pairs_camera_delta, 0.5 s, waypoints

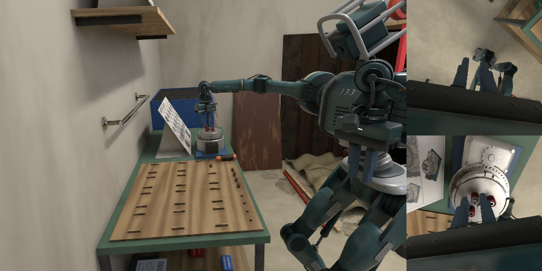R 16 -61 1459, 5 95 30, 87 -19 45, 21. L 341 83 572, 6 95 30, -45 -25 86, 21. Base. Camera 536, -5 -95 -30

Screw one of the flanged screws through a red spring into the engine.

R: position x=+0 y=+0 z=+0 rotation rx=-2.5 ry=-46.9 rz=-14.7 | L: position x=+0 y=+0 z=+0 | base forward=+0 left=+0 turn_left=+0.0
